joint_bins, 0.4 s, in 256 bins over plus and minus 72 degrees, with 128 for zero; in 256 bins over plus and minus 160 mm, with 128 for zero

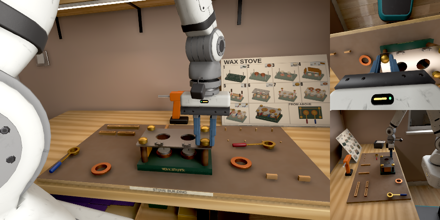R joints 20 23 127 0 30 156, 442 -140 103, 0 0 -100, -7 100 0, 24. Torso joints 587. Base. Camera -13 -204 329, 90 33 -30, 32 -94 -6

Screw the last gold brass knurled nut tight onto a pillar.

128 128 128 128 128 142 90 128 128 128 128
